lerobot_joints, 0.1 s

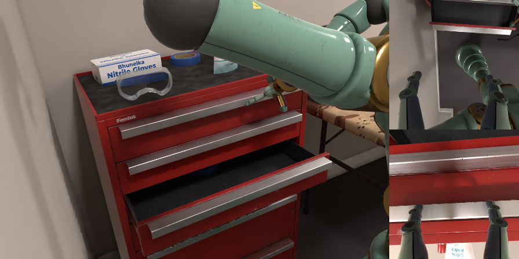R joints 106 8 -123 100 40 -68 25, 483 27 293, 77 0 -64, 0 100 0, 83, tips 0 -49 97, 0 49 97. L joints 169 68 -124 110 -53 115 -47, 269 280 563, 0 0 -100, 0 -100 0, 83, tips 0 50 96, 0 -49 97. Torso joints 357. Camera -247 558 651, 83 -35 -44, -43 -90 -9
{"right_j1.pos": 105.7, "right_j2.pos": 8.3, "right_j3.pos": -123.2, "right_j4.pos": 100.5, "right_j5.pos": 40.3, "right_j6.pos": -68.0, "right_j7.pos": 24.8, "right_grip.pos": 100, "right_thumb_x.pos": 0.0, "right_thumb_y.pos": -49.0, "right_thumb_z.pos": 96.8, "right_index_x.pos": 0.0, "right_index_y.pos": 48.9, "right_index_z.pos": 97.2, "left_j1.pos": 169.1, "left_j2.pos": 68.1, "left_j3.pos": -123.9, "left_j4.pos": 110.4, "left_j5.pos": -53.2, "left_j6.pos": 115.3, "left_j7.pos": -47.4, "left_grip.pos": 100, "left_thumb_x.pos": 0.0, "left_thumb_y.pos": 49.7, "left_thumb_z.pos": 96.4, "left_index_x.pos": 0.0, "left_index_y.pos": -49.3, "left_index_z.pos": 96.7, "t1.pos": 356.8}

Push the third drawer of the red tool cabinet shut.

{"right_j1.pos": 105.6, "right_j2.pos": 8.3, "right_j3.pos": -123.0, "right_j4.pos": 100.1, "right_j5.pos": 40.3, "right_j6.pos": -67.8, "right_j7.pos": 24.5, "right_grip.pos": 100, "right_thumb_x.pos": 0.0, "right_thumb_y.pos": -49.5, "right_thumb_z.pos": 96.5, "right_index_x.pos": 0.0, "right_index_y.pos": 49.0, "right_index_z.pos": 96.9, "left_j1.pos": 169.2, "left_j2.pos": 68.1, "left_j3.pos": -123.8, "left_j4.pos": 110.5, "left_j5.pos": -53.2, "left_j6.pos": 115.4, "left_j7.pos": -47.3, "left_grip.pos": 100, "left_thumb_x.pos": 0.0, "left_thumb_y.pos": 49.7, "left_thumb_z.pos": 96.4, "left_index_x.pos": 0.0, "left_index_y.pos": -49.3, "left_index_z.pos": 96.7, "t1.pos": 356.8}
